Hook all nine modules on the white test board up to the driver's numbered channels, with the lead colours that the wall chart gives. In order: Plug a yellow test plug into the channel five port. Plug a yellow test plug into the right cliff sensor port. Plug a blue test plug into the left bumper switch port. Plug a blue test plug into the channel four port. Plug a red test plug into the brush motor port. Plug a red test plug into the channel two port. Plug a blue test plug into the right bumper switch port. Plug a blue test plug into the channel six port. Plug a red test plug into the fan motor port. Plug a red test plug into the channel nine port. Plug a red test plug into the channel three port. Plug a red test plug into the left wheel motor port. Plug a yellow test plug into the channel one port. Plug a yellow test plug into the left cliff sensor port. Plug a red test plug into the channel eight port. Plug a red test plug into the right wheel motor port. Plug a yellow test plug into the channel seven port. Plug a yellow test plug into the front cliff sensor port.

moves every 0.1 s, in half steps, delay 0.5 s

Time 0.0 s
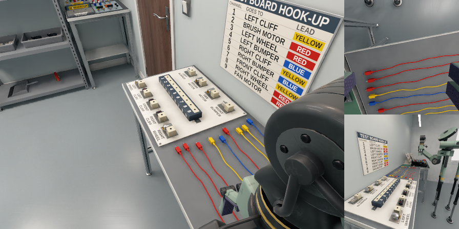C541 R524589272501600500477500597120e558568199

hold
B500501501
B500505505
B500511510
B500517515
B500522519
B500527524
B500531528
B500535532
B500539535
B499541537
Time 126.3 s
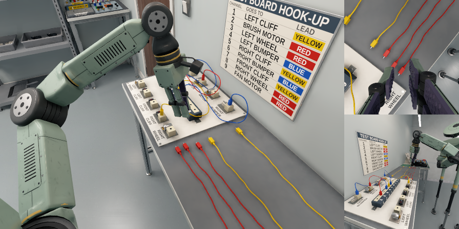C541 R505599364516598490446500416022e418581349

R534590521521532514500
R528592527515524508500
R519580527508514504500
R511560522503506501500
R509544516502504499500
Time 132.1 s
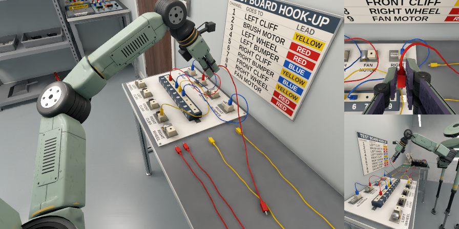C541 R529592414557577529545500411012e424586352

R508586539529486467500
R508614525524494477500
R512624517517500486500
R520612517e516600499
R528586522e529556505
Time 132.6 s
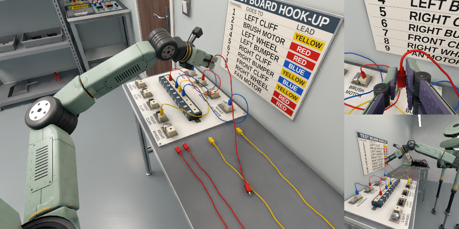C541 R531596430568544559566499425012e413600352

R535554529e539528510
R533532529e540510512
R524516522e530504509
R513508513e516500505
Re507502502
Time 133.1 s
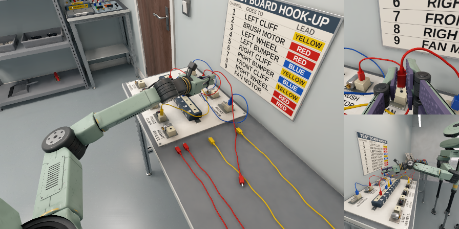C541 R533621436570524567569500428012e413625352

hold
R502498499
hold
R502502499
R502508499
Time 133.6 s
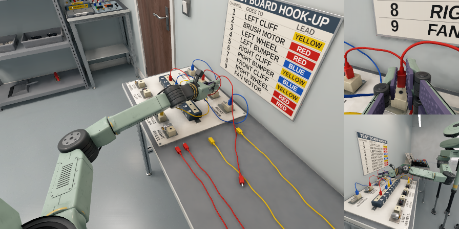C541 R540629443570524567569500428012e421628355

R502510499
R502510499
R500510500
R500512500e499508498
R500516500e499508498
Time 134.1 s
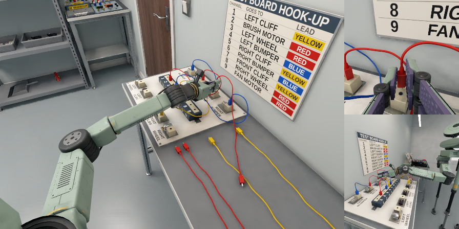C541 R540629443570524567569500428012e421628355

R500524500e499510498
R500532500e499514496
R501538502e501512497
R501542502e502506499
Re503500501
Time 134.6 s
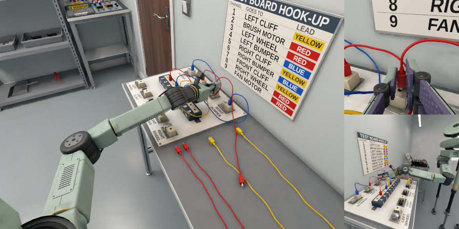C541 R540631443570524567569500428012e421631354

R503536503
R505516503
R505502503
R504498501
R504496501
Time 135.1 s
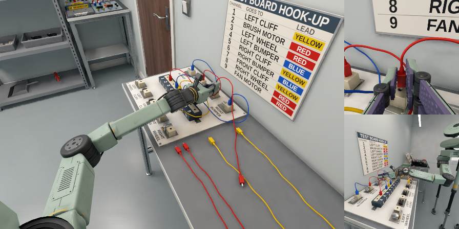C541 R540632442571520568569500428012e421634354

hold
hold
R504496501501500497510
hold
hold
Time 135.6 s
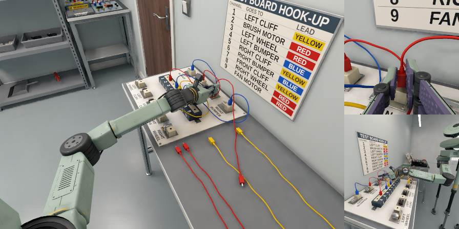C541 R540634443570524567569500428012e421632354

hold
R491498492
R477492480499500503500e473490494
R462478468496498506500e457476491
R454456460492498507500e448452489
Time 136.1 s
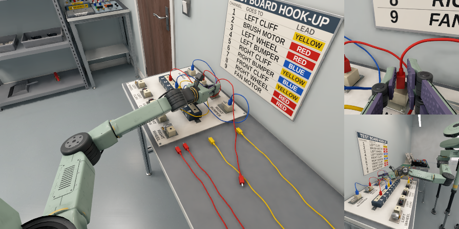C541 R540633443570524567569500428019e421632354

R458432461487498513500e456408495
R469406468480498521500
R485398461471496528500
R497408440467492529500
R504428415467488529500
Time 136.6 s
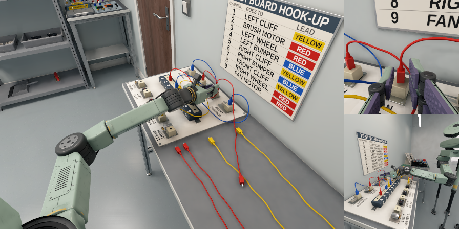C541 R536631439569526568570500429022e416630353

R507446399469484529500
R507464393471482526500
R511470383470482524500
R508480382469480522500e552454500
R512482381469480521500e563482511
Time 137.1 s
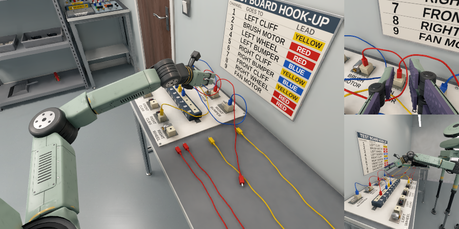C541 R529611428560550563573499431022e413600352

R514488380469480521500e572490515
R513490384468480519500e573476504
R515490384464478520500
R516492388462476519500
R520496393461476517500
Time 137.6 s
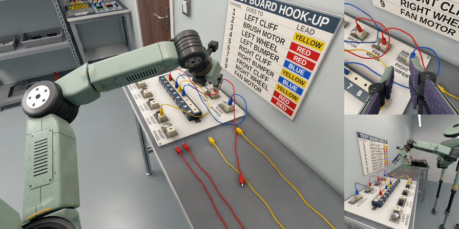C541 R531601400537575554582500443022e423579350

R520500399461476515500
R524502404459474515500
R526508412456474514500
R529524421455472510500e551508500
R530548429456472508500
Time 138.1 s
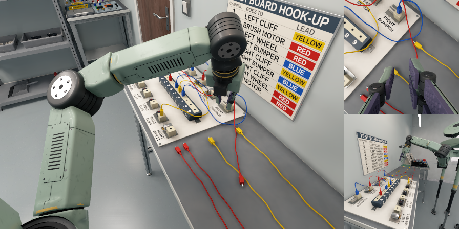C541 R535598371516593534591500459022e440573350

R527572447464476505500
R526592469472482503500
R522594489482488502500
R515584500489492499500
R509566503496496499500
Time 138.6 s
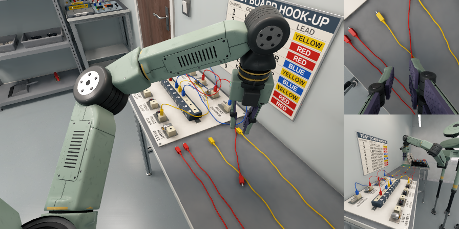C541 R541601345499600497599500483022e458573350

R504548507
R504528505500498500500
R501512504
hold
R500500500
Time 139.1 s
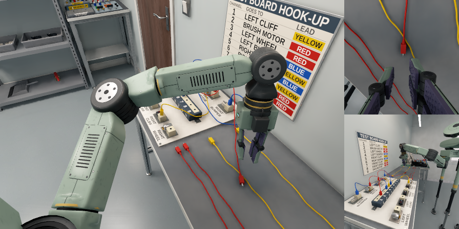C541 R546621339498598479600501495022e460583354

hold
R500510500502502499500
R501526502506506498500
R499544503508508498500
R499560503506506498500
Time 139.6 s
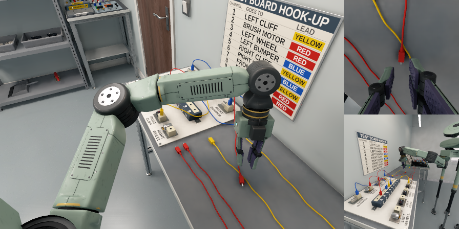C541 R547628341499597478600501497022e460587355

R500562500504504499500
R500550500
R500534500
R500520500
R500512500
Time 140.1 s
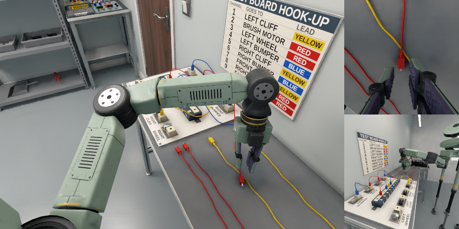C541 R547634341499598481600500493022e459588356

hold
hold
hold
R500498500500500500478
hold
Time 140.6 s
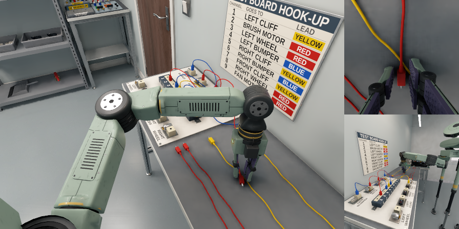C541 R547644341499598482600499492022e458593357

hold
hold
hold
hold
hold
hold
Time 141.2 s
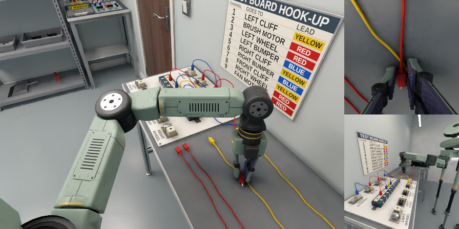C541 R547645341499598482600499492013e458594357

R500492500
R501476502502502499500
R503452501504506501500
R503432501504510501500
R506408504508516499500e517462486
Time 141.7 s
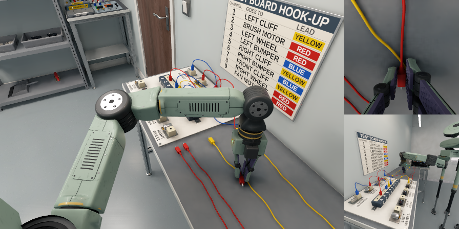C541 R547645341499598482600499492012e458594357

R508388512512522498500e523452480
R510380518518528496500e521440474
R509386527522534495500
R505398536529538491500
R500418546532536488500
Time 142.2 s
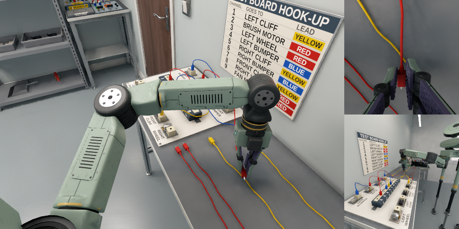C541 R547633341498599485599500487012e459589356

R491436557536532482500
R480446569539530479500
R471460574540526474500
R466472578538522473500
R461480582539520471500
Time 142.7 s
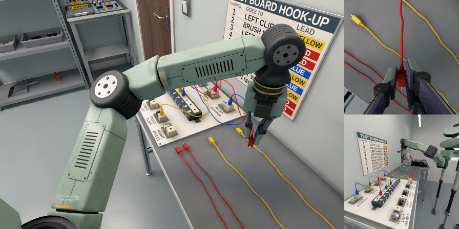C541 R549604349504600507590500457012e462573349

R456484584538518469500
R454490580536516469500
R453496582534516468500e392576505
R451500581533514466500e393594501
R445506583534514464500
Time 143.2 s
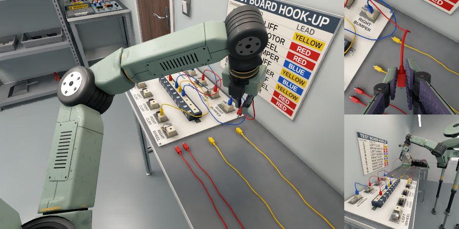C541 R542594368529588537578500438012e440573350

R440512580534512464500
R435522578533512464500
R430538564531510465500
R423556548527508468500
R421582530523504474500
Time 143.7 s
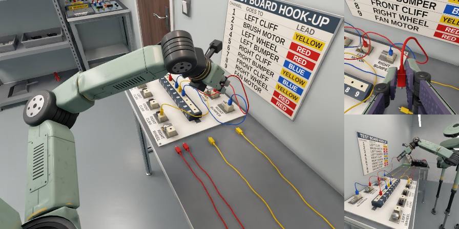C541 R530592389558561554569500427012e412593351

R433604515517502480500
R463610510509500489500e474618433
R496608514503500495500e502586460
R524586522e520552491
R536558528e532530513
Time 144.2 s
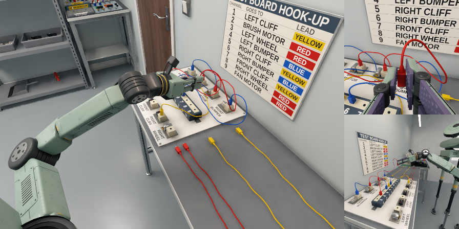C541 R513602403574529560563501422012e394622342

R534532527e531514519
R526514521e525506517
R514506512e514502510
R506504506e506502504
Re501500502
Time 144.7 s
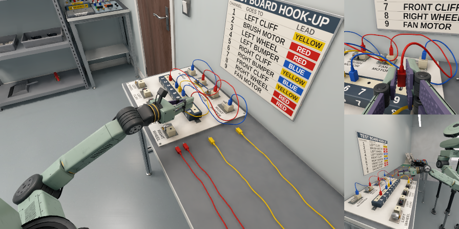C541 R510627408577520561562500422012e391651330

hold
hold
hold
R500506500
R500512500
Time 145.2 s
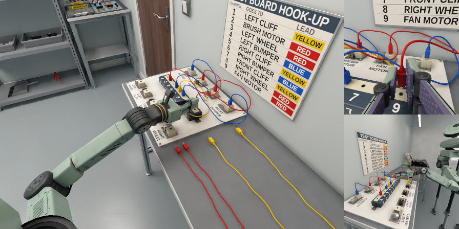C541 R514629412576520561563500422012e394652332

R500514500
R499510498
R499510498
R500514500
R500522500
R501530502
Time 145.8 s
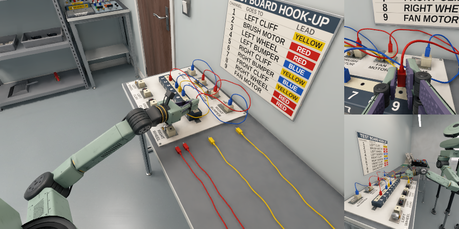C541 R514631412576520561563500422012e395653332

R501536502
R503542503
hold
hold
R505514503
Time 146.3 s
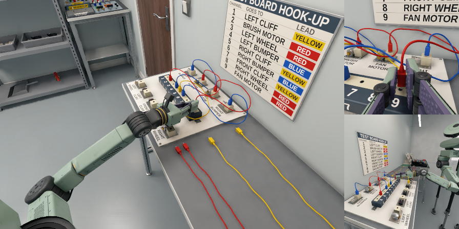C541 R513632411577517562563501422012e395655330

R505504503
R505500503
R505496503
hold
hold
